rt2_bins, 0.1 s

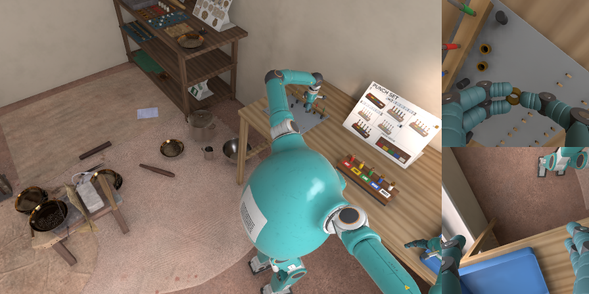R 277 -403 239, 0 0 -100, 0 100 0, 126, tips 0 -75 146, 12 74 147, -12 74 147. L 418 597 79, 5 6 -100, -62 -78 -8, 8, tips 0 13 129, 12 -12 131, -12 -12 131. Base. Camera -531 -544 1306, 22 63 -75, 95 -32 0

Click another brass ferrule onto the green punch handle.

0 128 128 128 128 128 128 0 128 128 128 128 128 128 128 128 128 130 110 134 125 130 128 255 128 128 128 128 128 128 128 128 128 128 128 128
